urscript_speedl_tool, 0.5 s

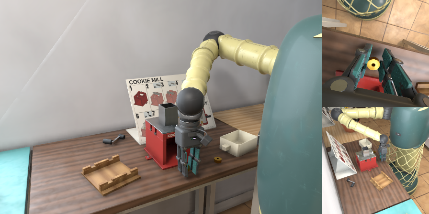R 88 433 694, -1 100 -1, -92 -1 -40, 26. Base. Camera 469, 0 30 95, 100 1 0

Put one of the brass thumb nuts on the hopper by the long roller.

speedl(in_tool([-0.053, -0.014, -0.169, 0.00, 0.00, -1.11]), a=5)
rq_move(255)
set_base([0.000, 0.000, 0.000])
